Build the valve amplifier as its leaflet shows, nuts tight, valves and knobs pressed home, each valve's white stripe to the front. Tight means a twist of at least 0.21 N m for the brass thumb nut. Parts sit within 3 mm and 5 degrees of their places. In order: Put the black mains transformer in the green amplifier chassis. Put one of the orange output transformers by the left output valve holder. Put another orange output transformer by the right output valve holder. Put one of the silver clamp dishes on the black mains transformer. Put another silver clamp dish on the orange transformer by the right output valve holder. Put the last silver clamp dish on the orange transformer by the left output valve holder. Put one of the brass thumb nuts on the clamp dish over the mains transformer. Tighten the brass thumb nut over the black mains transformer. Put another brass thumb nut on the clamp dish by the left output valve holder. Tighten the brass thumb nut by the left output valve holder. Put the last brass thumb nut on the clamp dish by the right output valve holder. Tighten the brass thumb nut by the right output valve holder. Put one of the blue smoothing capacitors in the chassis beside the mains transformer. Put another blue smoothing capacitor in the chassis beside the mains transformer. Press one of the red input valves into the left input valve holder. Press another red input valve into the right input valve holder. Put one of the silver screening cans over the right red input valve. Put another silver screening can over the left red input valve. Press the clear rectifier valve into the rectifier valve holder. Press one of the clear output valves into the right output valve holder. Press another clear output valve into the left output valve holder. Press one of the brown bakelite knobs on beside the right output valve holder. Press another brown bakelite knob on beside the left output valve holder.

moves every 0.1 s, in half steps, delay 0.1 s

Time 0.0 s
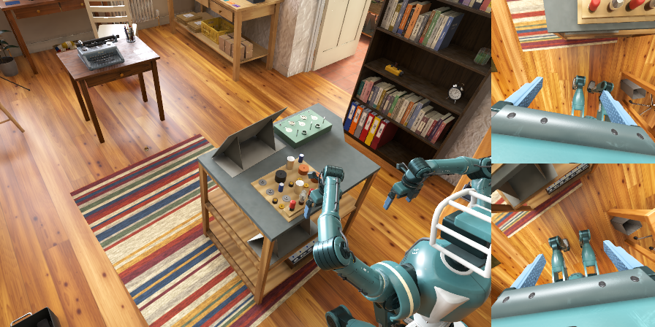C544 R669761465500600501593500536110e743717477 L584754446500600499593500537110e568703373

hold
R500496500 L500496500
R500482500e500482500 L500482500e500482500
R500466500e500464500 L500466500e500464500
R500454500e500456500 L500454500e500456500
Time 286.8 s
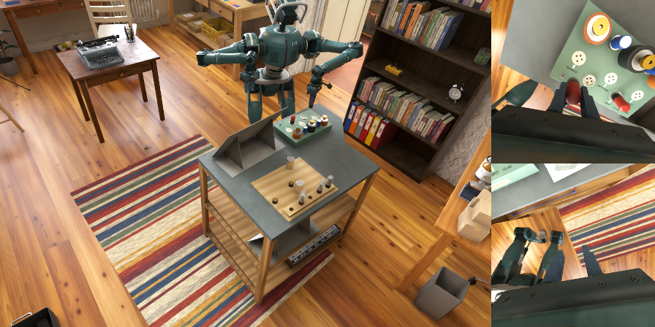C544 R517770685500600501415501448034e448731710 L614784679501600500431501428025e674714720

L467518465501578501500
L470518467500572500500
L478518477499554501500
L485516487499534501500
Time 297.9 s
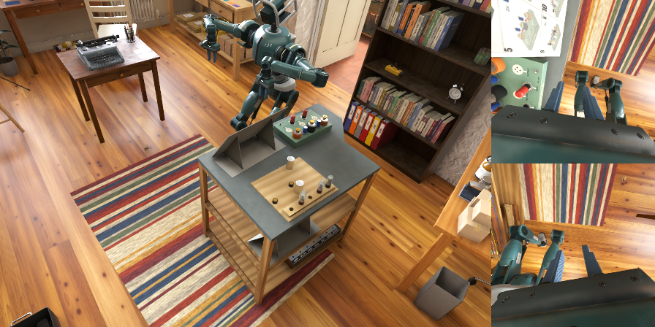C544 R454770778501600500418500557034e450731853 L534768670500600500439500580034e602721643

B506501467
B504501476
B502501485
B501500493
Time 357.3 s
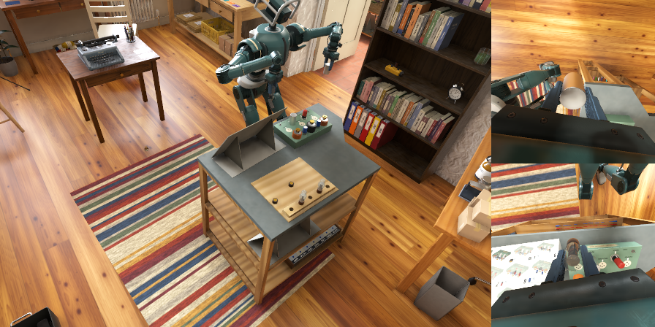C544 R548763675500600500574500567028e477730666 L654767758500600500543501409041e678728828

B511524424
B510524424
B510524427
B509522431
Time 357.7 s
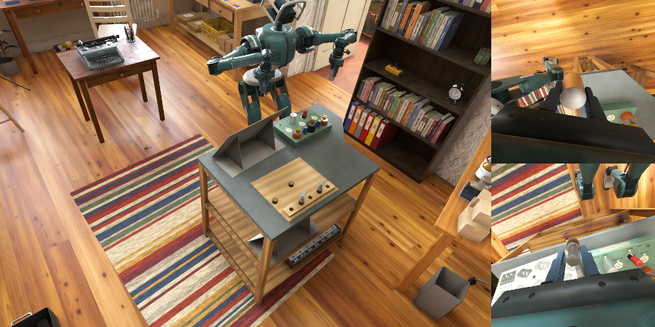C544 R536763681500600500588500548028e464730688 L658767738500600501521501402041e697728800

B508520438
B507517447
B505514457
B504510467
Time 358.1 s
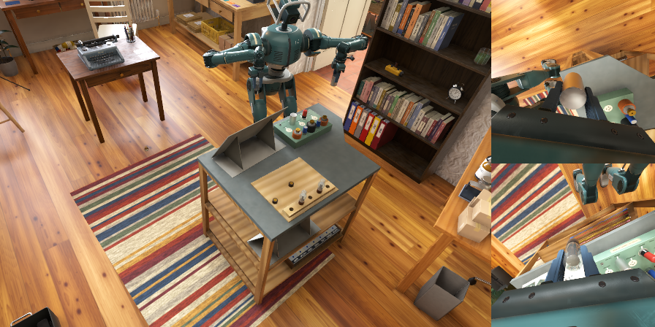C544 R528763686500600500594500534028e459730703 L658767724500600501506501400041e705728782

B503507478
hold
hold
hold
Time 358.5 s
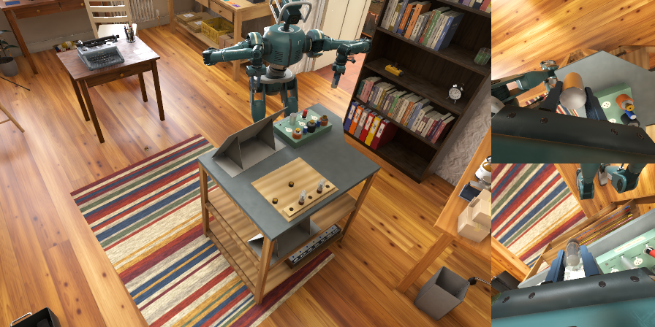C544 R526763688500600500596500529028e457730710 L657767719500600501500501400041e708728772

hold
hold
L478502477
L452506451
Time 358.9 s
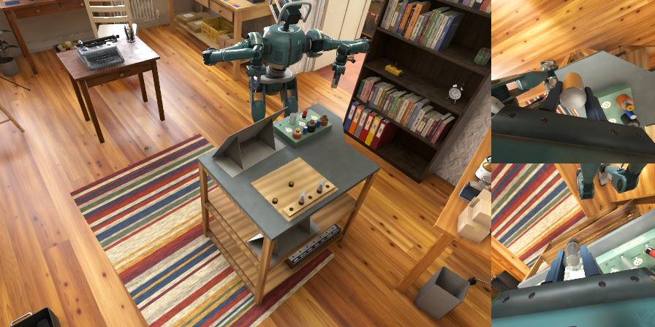C544 R526763688500600500596500529028e457730710 L657767719500600500501500400041e708728772

L436508434
L428510427
L424510423
L422508422497500500500e447488401
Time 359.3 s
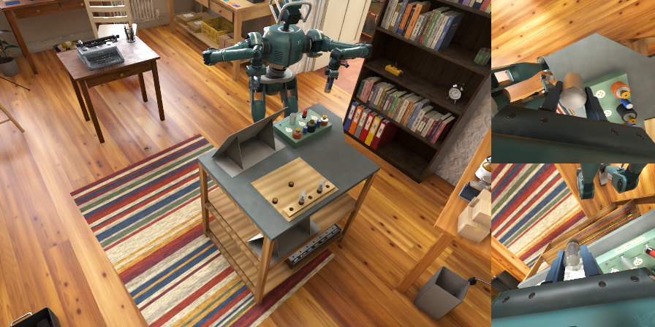C544 R526763688500600500596500529028e457730710 L640769703500600501500501400041e699726746

L424508420
L425508422
L424510423
L424510423
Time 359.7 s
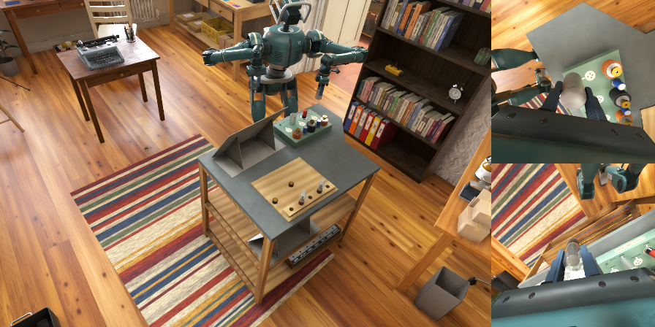C544 R526763688500600500596500529028e458730710 L623771686500600501501501400041e685725727

L428508424
L436508431
L455516451
L476524476
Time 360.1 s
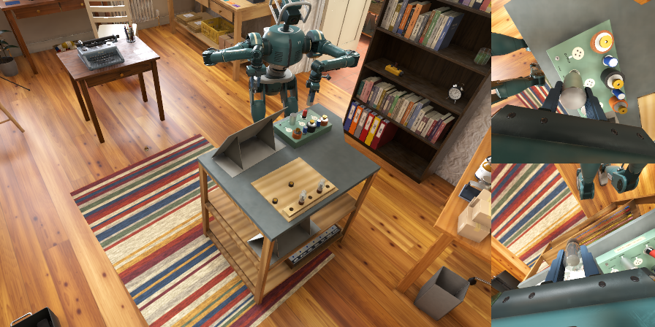C544 R526763688500600500596500529028e458730710 L610772673500600501501501400041e672725717

L494518492
L500504497
hold
hold
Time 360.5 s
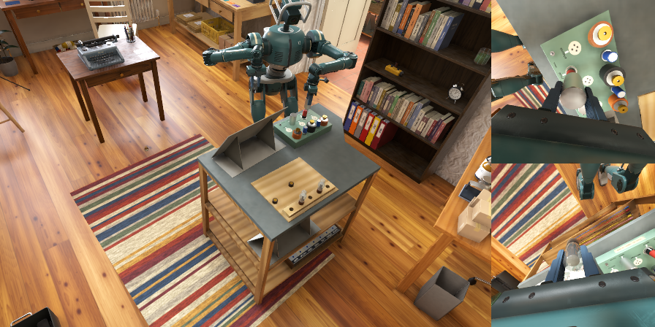C544 R526763688500600500596500529028e458730710 L608775671500600500500500400041e669727715

hold
hold
L500500500
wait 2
L496516504
L492532506499500499500
L492532506
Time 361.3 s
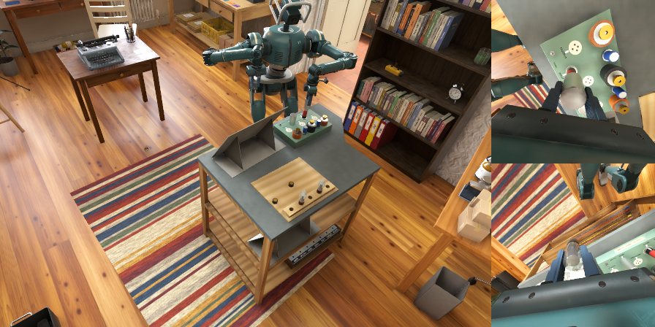C544 R526763688500600500596500529028e458730710 L607778672500600500501500400041e669727715

L496526504
L499524501
L499528501
L500540500
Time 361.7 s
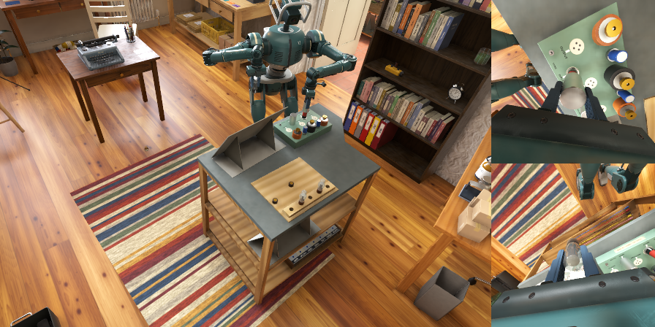C544 R526763688500600500596500529028e458730710 L607784672500600500501500400041e669730715

L500552500
L500550500
L500540500
L500528500
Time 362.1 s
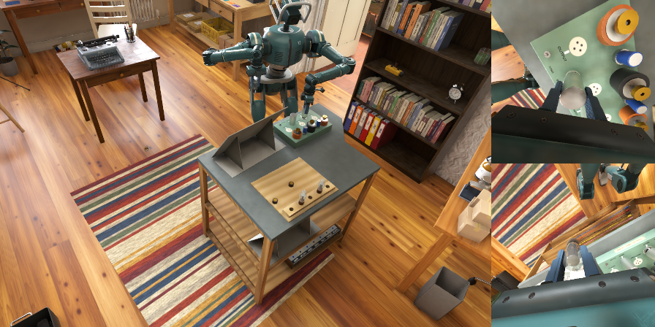C544 R526763688500600500596500529028e458730710 L606794672500600500501500400041e669735715

L500520500
L500510500
hold
hold
hold
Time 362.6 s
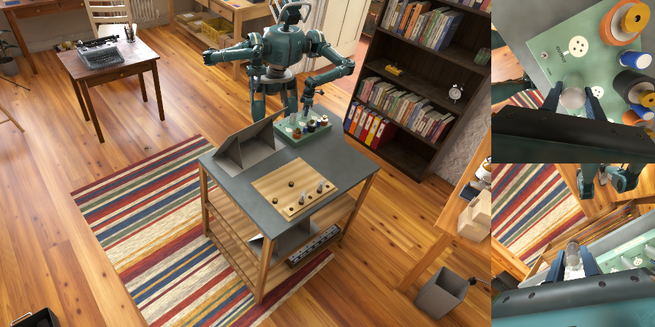C544 R526763688500600500596500529028e458730710 L606797672500600499501499400041e669738715

hold
L500502500500500500510
L500502500500500500507
hold
hold
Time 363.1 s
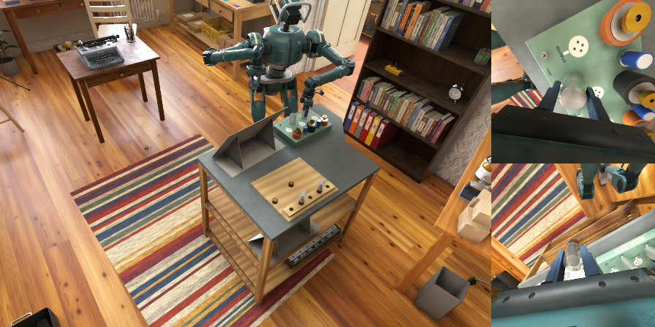C544 R526763688500600500596500529028e458730710 L606797672500600499501499400048e669738715

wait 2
R513496480500476500500 L500472500
R526492456500450500500 L501440501
R537490439500434500500 L506418505
R542490430499426499500e546484455 L513412515
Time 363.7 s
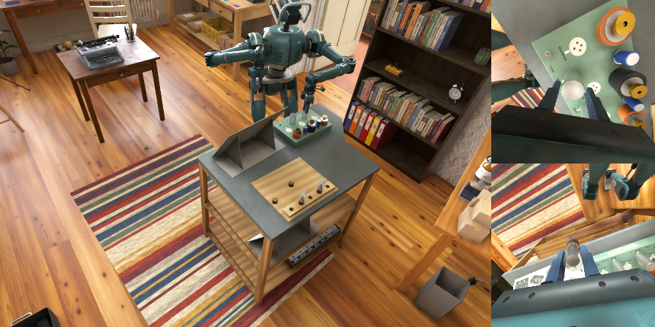C544 R530762682500600500586500552028e461730706 L607789673500600499501499400048e669735715

R545490427499420499500e549472458 L533422532
R545488427499418499500e548472462 L552442550
R545488427499418499500e552476463 L565468562
R545488430499420499500e556476465 L570486569
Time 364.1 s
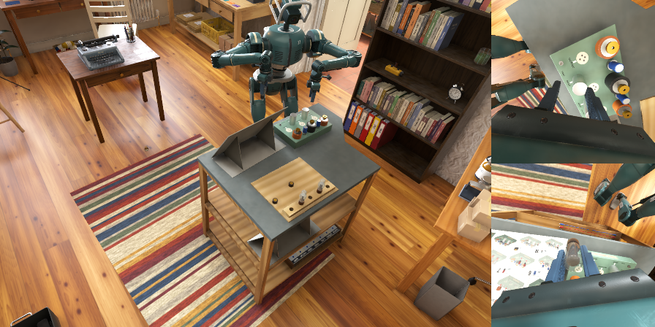C544 R540759664500600501534499594028e474725694 L617773683500600499500499400048e680726723

R548488438497420500500e559472467 L570494572
R551488444497418500500e559480470 L570494572503500500500
R556488453499418499500e560488473 L573494571
R558488463499418499500e564488474 L573496571
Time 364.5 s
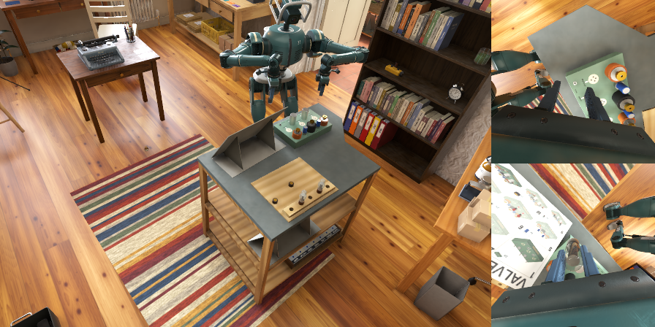C544 R550757651500600501474499597028e487721687 L633772698500600499500499400048e695726739

R561488474499418499500e560476481 L573496571
R566488484499420499500e559476486 L571496570
R570488494499420499500 L568496567
R574490502499418499500 L561496561
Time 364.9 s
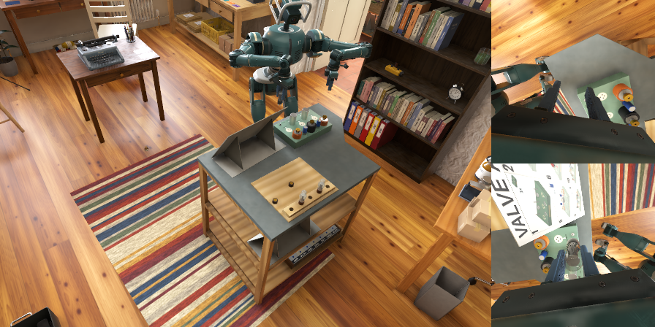C544 R563754647500600500429500570028e497717684 L647771711500600499500499400048e704727755

R577488510500418500500 L545498546
R579488517500420500500 L530498530
R580488522499420499500 L515500513
R580490524499420499500 L504500504
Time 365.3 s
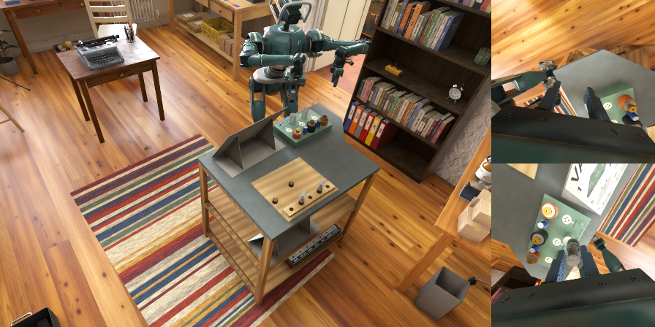C544 R582752650500600500400500509028e516715681 L656771719500600499500499400048e708729772

R580498524500418500500
R580510524501420499500
R570540521500432497500
R553572516499448499500
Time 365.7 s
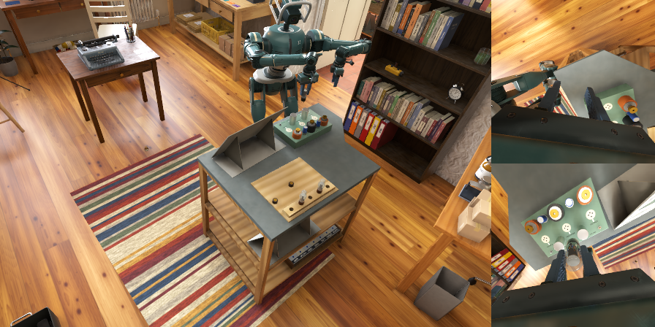C544 R597753654500600501409500458028e528716681 L656771719500600500500500400048e708729772

R530590508499470499500
R511590502500488500500
R503570500
R500546500
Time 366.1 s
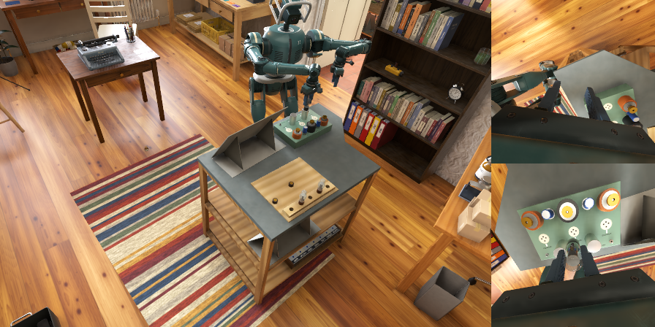C544 R603772656499600500419500441028e533724680 L656771719500600500500500400048e708729772

R500522500
hold
hold
hold
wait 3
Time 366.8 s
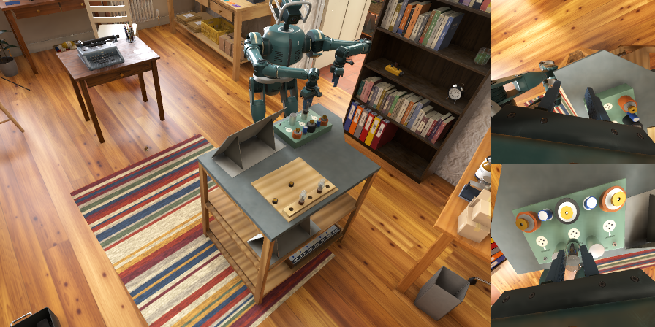C544 R603776656500600500419500441028e533728680 L656771719500600500500500400048e708729772

R499516501
R497532500
R497540500
R497540500
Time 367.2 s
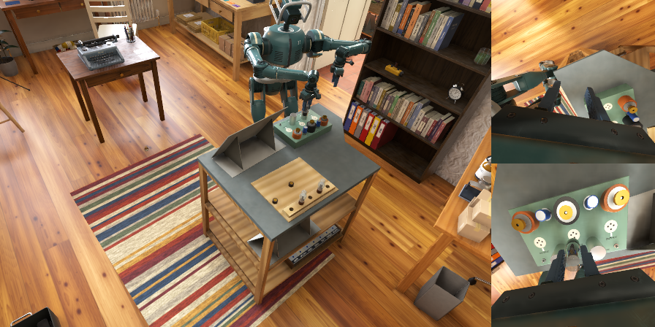C544 R603781656500600500419500441028e532730680 L656771719500600500500500400048e708729772

R497540500
R497538500
R499536501
R499530501
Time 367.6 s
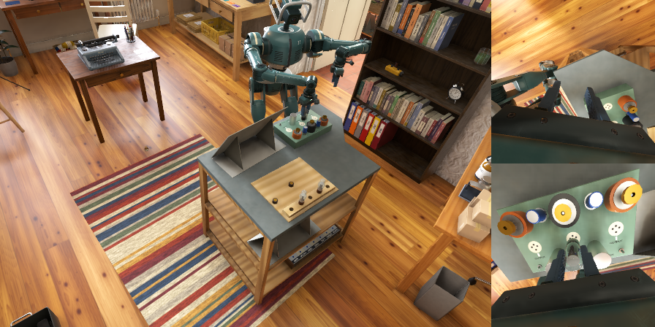C544 R602790656499600500419500441028e531735680 L656771719500600500500500400048e708729772

R499518501
hold
hold
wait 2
R501504499497502500500
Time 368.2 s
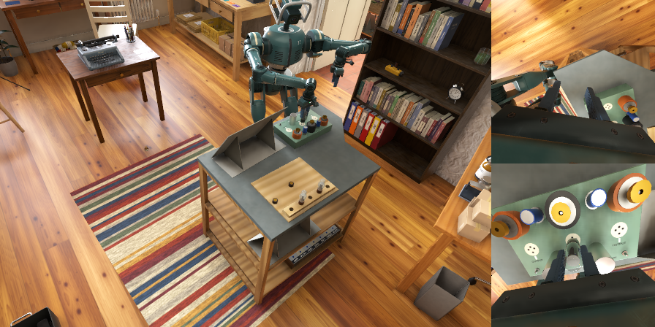C544 R602792656499600500419500441028e531736680 L656771719500600500500500400048e708729772

R501510499
R500514500
R500512500
R500510500
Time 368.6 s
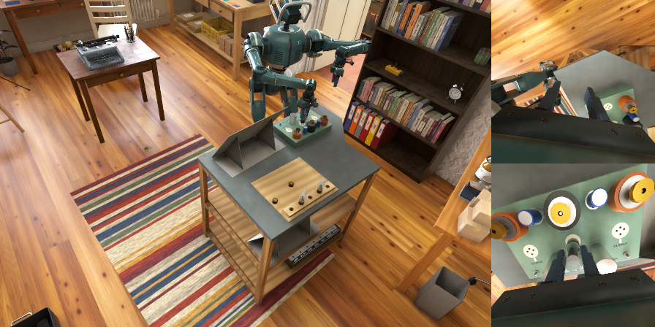C544 R602794656499600499419499442028e531737680 L656771719500600500500500400048e708729772

hold
hold
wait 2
R500502497
R500506497
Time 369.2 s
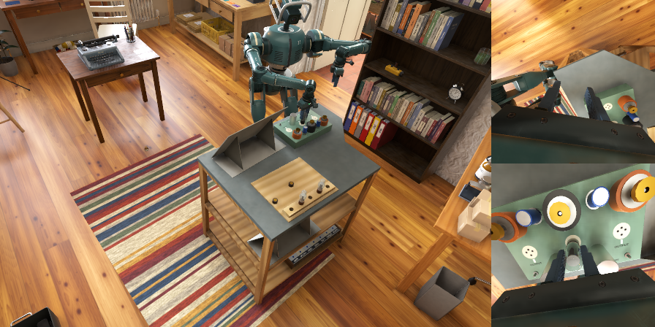C544 R602795656499600499419499442028e531737680 L656771719500600500500500400048e708729772

R500510497
R501512499
R501512499
R500512497
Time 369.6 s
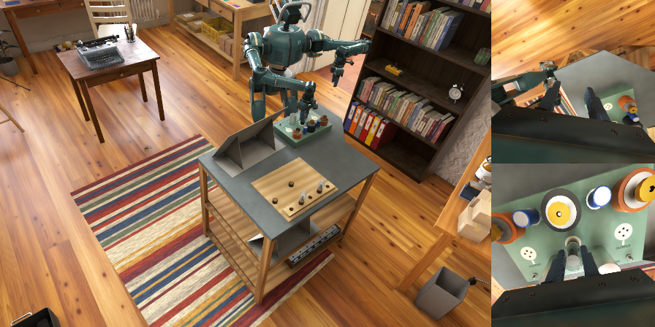C544 R602797656499600499419499442028e531738680 L656770719500600500500500400048e708729772

R500518497
R500522497
R500528497
R500532497
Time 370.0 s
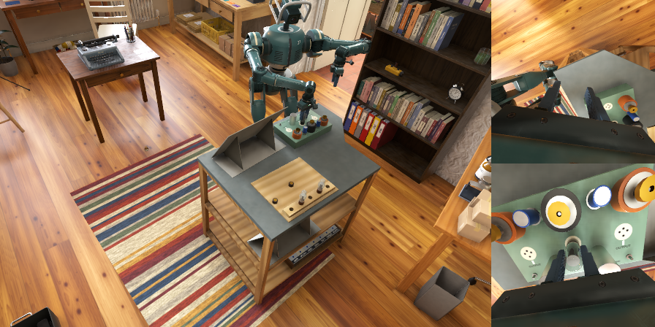C544 R602797656499600499419499442029e531738680 L656770720500600500500500400048e708729772

R500502497
hold
hold
hold
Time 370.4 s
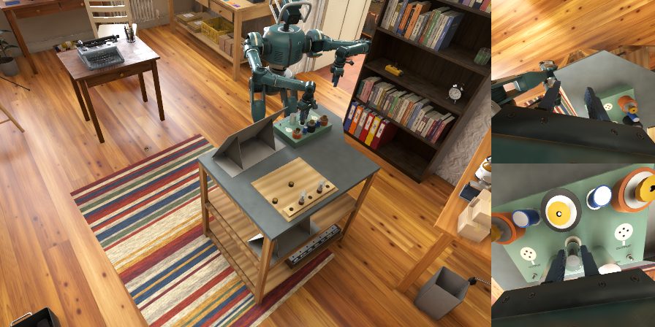C544 R602797656500600499419499442028e531738680 L656771719500600500500500400048e708729772

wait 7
R500500500
hold
hold
hold
R500500500500500500510
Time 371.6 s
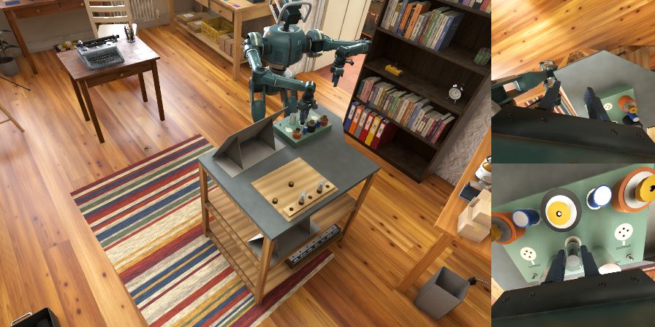C544 R602797656500600499419499442028e531738680 L656771719500600500500500400048e708729772

R500500500500500500508
hold
hold
hold
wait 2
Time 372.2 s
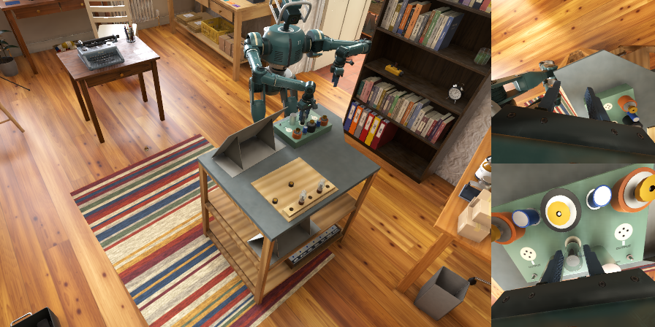C544 R602797656500600499419499442038e531738680 L656771719500600500500500400048e708729772

hold
hold
R501470499
R499438499501500501500
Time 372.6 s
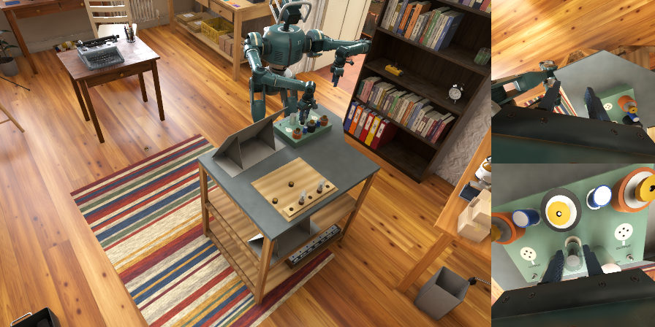C544 R602797656499600499419499442036e531738680 L656771719500600500500500400048e708729772

R490414502
R479406508
R453418517500502500500
R428440526
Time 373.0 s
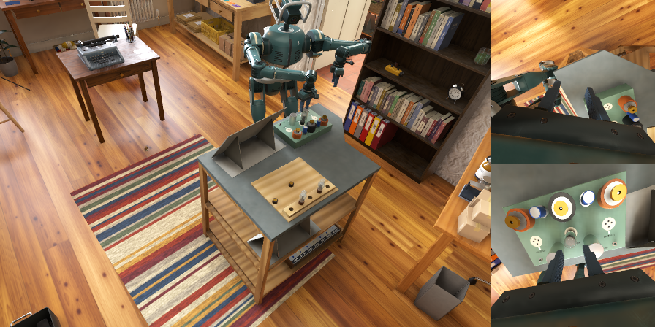C544 R597776658499600499418499442036e525728679 L656771719500600500500500400048e708729772

R411468533500502500500
R404486537
R401496540501502501500
R400498539501504501500
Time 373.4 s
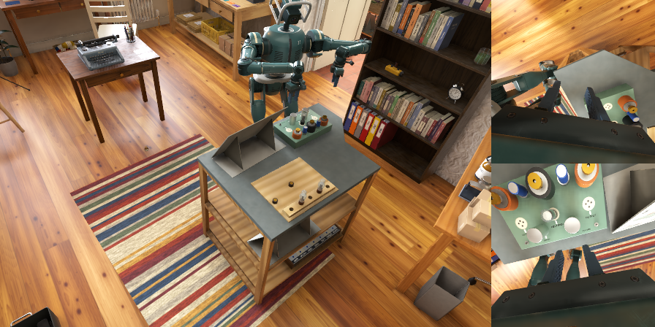C544 R580771665500600499418499443036e510726680 L656771719500600500500500400048e708729772

R400498539
R400498539501502501500
R401500540501502501500
R400500539
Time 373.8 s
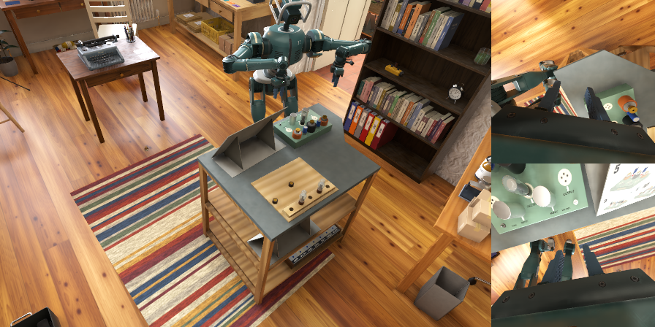C544 R559770674500600499417499445036e488727686 L656771719500600500500500400048e708729772

R400498539501502501500
R403498539503504500500
R407498537
R412500534501502501500
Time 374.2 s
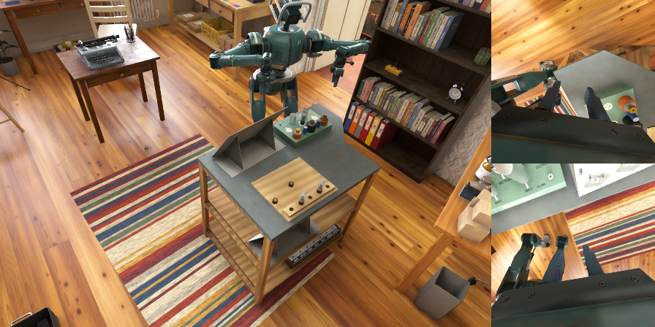C544 R538770683500600500415500447036e468729698 L656771719500600500500500400048e708729772

R433500526
R457500518
R479500508
R493500502501500501500
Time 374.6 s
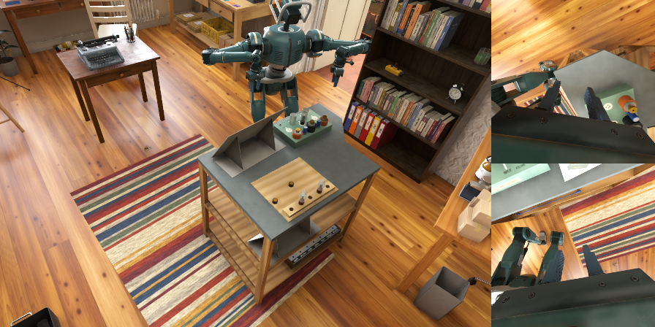C544 R525770688500600500415500447036e456730713 L656771719500600500500500400048e708729772

hold
hold
hold
B500499494
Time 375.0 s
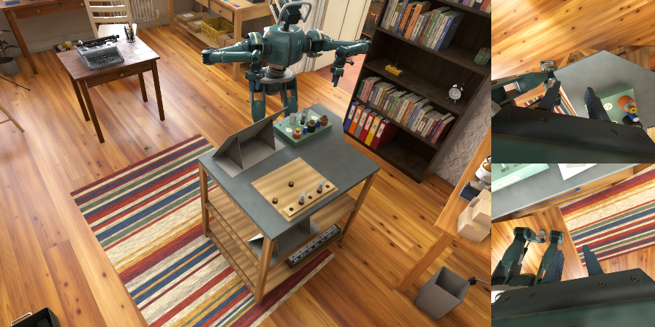C544 R525770688499600500415500447036e456730712 L656771719500600500500500400048e708729772

B499498485
B498498474
B497497463
B496496453
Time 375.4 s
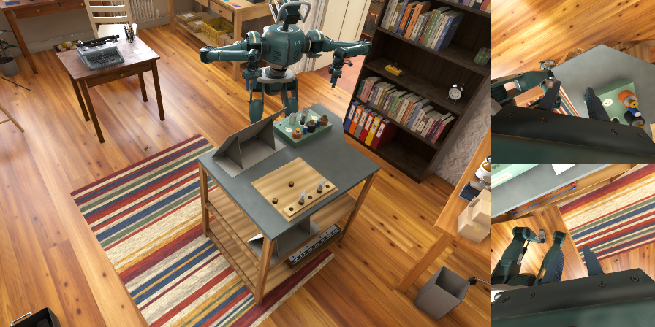C544 R519770692499600500412500452036e452730718 L652771715500600500495500400048e707729766

B495494445
B494494437
B494493431
B494493427
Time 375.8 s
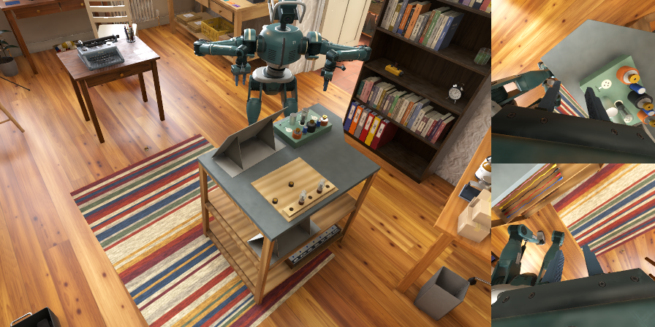C544 R498770706499600500404500471036e438730747 L633771703500600500475500403048e697729740

B494493424
B493493421
B493493421
B493493423
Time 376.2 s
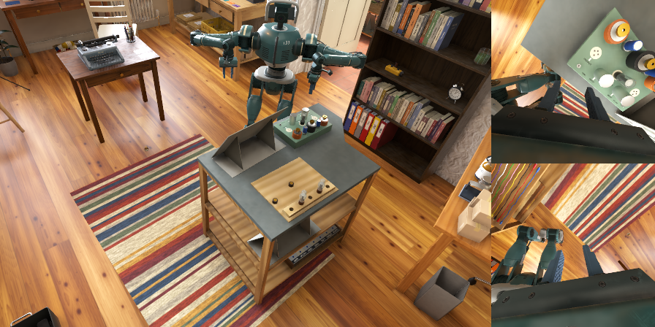C544 R479770728500600500400500494036e430730782 L609771693500600500453500412048e680729714

B494493426
B495493431
B495494437
B495495444
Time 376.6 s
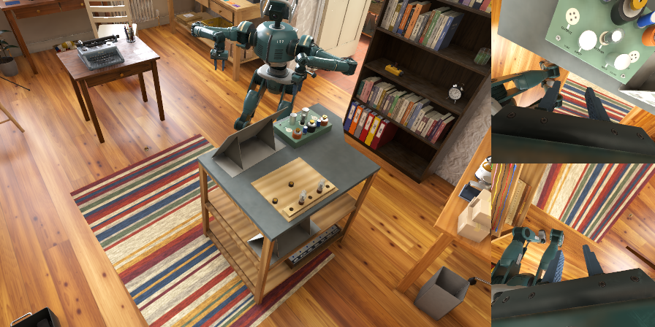C544 R467770751500600501401500515036e430730814 L586771689500600500435500424048e660729695

B496496453
B497497463
B498497473
B499498483
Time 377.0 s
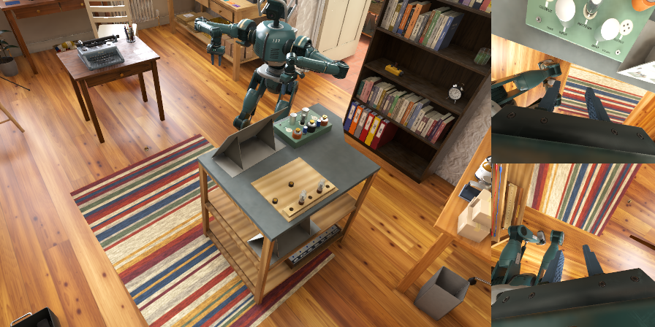C544 R462770765500600501404500527036e433730832 L573771689500600500427500432048e647729686

hold
B502499500
B507496502
B512494503
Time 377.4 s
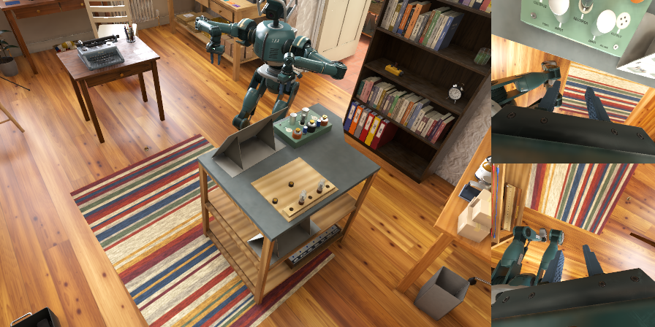C544 R461769766500600501404500528036e433730834 L572771689500600499426500433048e646729685

B517491504
B522489505
B527486505
B531484507
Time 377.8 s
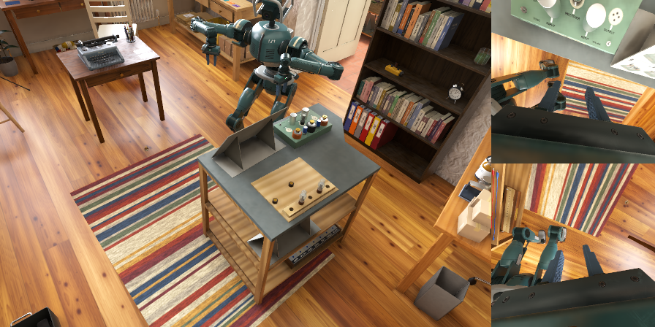C544 R453769760500600501404500527036e426730828 L565770685500600499427500432048e640729683

B535483508
B539481509
B543479510
B547476511
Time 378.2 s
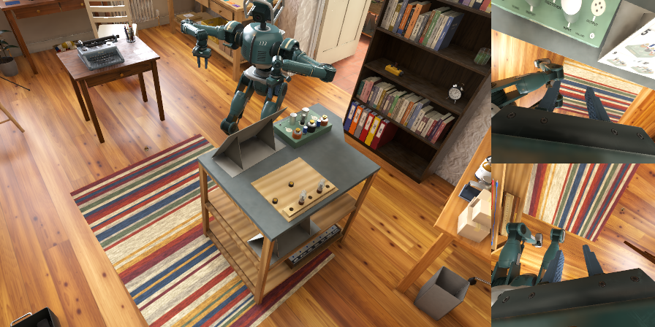C544 R439769749500600501403500524036e410730817 L552771676500600499428500430048e628729676

B550475511
B553474512
B556473513
B559471513
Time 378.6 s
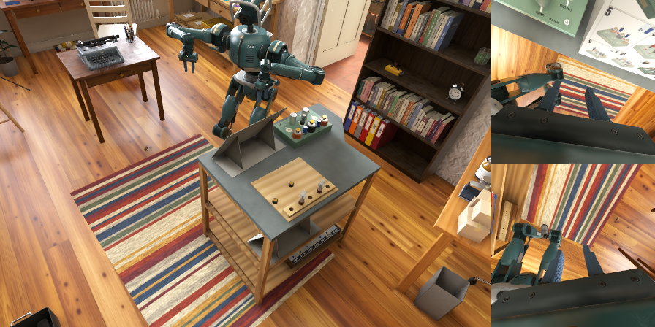C544 R416769730500600501402500520036e382730795 L532771662500600499431500427048e606729664

B561470514
B562469514
B563468515
B565468515
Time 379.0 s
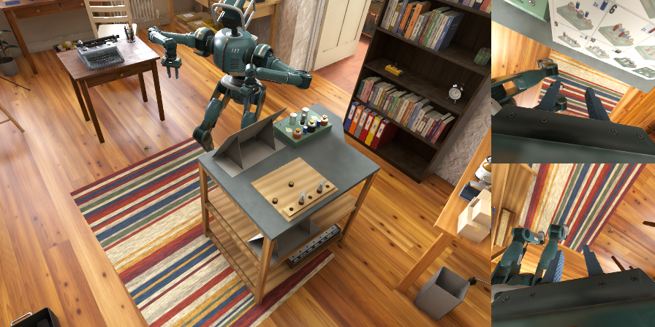C544 R392770709500600501401500516036e356730772 L511771646500600500435500424048e585729651

B566468515
B567467515
B566467515
B566468515
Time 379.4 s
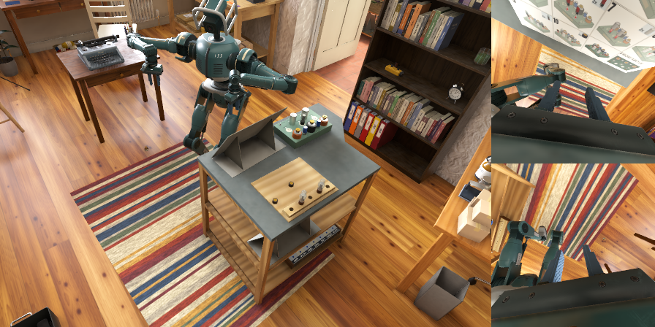C544 R368770685500600501401500511036e329730747 L490771628500600500438500421048e563729637

B565468515
B565468515
B563469515
B561470514
